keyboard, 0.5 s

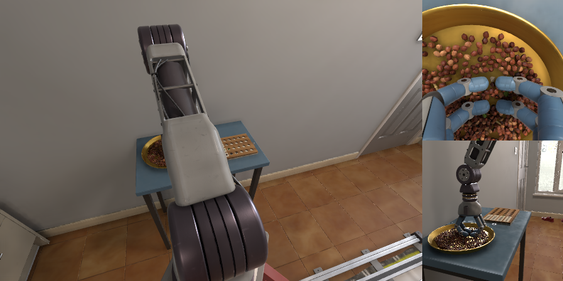R -197 699 689, -4 100 -2, 40 0 -92, 8, tips 18 -12 131, 18 12 130, -18 12 130, -18 -12 131. Head -69 42. Camera 707, 0 66 75, 100 0 0

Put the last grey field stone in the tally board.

> d3 f6 s2 q6
